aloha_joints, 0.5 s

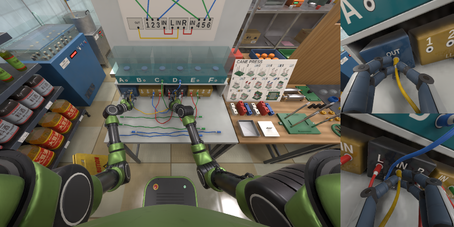R joints -17 10 98 25 -48 53, 715 -38 873, 97 -5 -23, 5 -91 41, 3, tips 0 -6 145, 12 20 146, -12 8 145. L joints 18 10 97 54 -69 20, 716 299 875, 98 3 -20, -6 -91 -41, 4, tips 0 7 145, 12 -20 147, -12 -10 145. Torso joints 508. Base. Head 0 55. Camera 106 1 1503, 57 0 -82, 0 -100 0
[0.312, 0.173, 1.695, 0.938, -1.199, 0.345, 0.03, 0.000, 0.007, 0.145, 0.012, -0.020, 0.147, -0.012, -0.010, 0.145, -0.297, 0.171, 1.708, 0.441, -0.841, 0.918, 0.02, 0.000, -0.006, 0.145, 0.012, 0.020, 0.146, -0.012, 0.008, 0.145, 0.508, 0.000, 0.000, 0.000, -0.002, 0.958]

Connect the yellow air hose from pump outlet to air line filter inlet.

[0.315, 0.164, 1.707, 0.940, -1.201, 0.345, 0.00, 0.000, -0.004, 0.141, 0.012, -0.020, 0.147, -0.012, 0.011, 0.134, -0.299, 0.160, 1.728, 0.433, -0.839, 0.920, 0.00, 0.000, 0.003, 0.141, 0.012, 0.020, 0.146, -0.012, -0.012, 0.134, 0.508, -0.001, 0.000, 0.000, -0.002, 0.958]
